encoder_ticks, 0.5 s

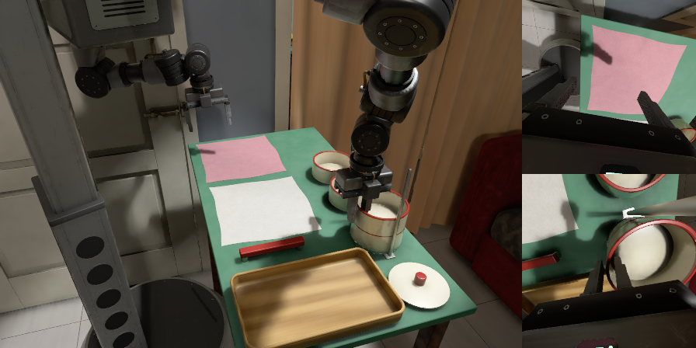R joints 68 55 -123 91 -40 -13 56, 394 -449 82, 0 0 -100, 93 -38 0, 20. L joints -2 10 -42 114 13 -102 95, 332 105 121, 9 0 -100, 90 -42 8, 110. Torso joints 945. Base. Camera -169 -852 625, 49 68 -54, 80 -60 -1
2827,2673,654,3084,1595,1903,2684,20,2030,2159,1568,3340,2194,882,3133,110,945,0,0,2048

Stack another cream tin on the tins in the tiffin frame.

2915,2735,678,3212,1486,1880,2734,36,2029,2159,1568,3341,2194,882,3133,110,945,0,0,2048
